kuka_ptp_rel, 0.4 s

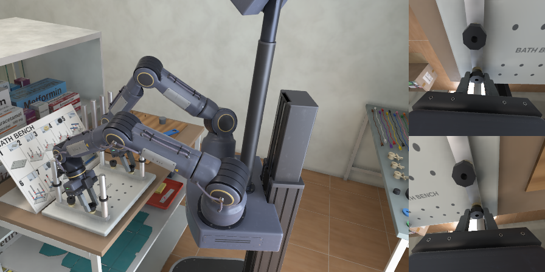R joints -17 60 -44 91 27 61 -3, 428 -232 789, -36 18 -92, -44 -90 0, 31. L joints -19 78 -2 52 -19 82 4, 524 31 788, -36 18 -91, -44 -90 -1, 31. Torso joints 504. Base. Camera 189 979 1618, -5 -88 -47, -100 1 8

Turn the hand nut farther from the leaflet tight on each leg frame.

R: PTP_REL {A1 2.96, A2 -5.46, A3 -2.38, A4 12.01, A5 23.06, A6 -9.51, A7 22.15}
R: GRIP(24.7)
L: PTP_REL {A1 -5.83, A2 -4.05, A3 1.29, A4 14.38, A5 -18.58, A6 -11.92, A7 -31.42}
L: GRIP(24.7)
SET_torso({t1 1.1})
